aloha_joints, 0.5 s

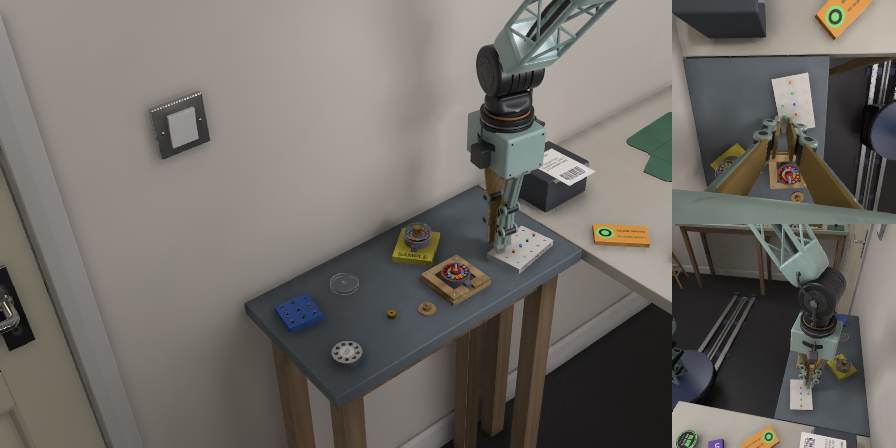R joints 17 56 82 0 42 -98, 899 -261 50, -1 1 -100, -99 16 1, 12. Torso joints 161. Camera 70 636 990, 67 -43 -60, -58 -81 -7
[0.293, 0.984, 1.434, 0.007, 0.735, -1.712, 0.07, 0.161]

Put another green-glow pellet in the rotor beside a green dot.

[0.292, 0.987, 1.443, 0.005, 0.713, -1.703, 0.07, 0.161]
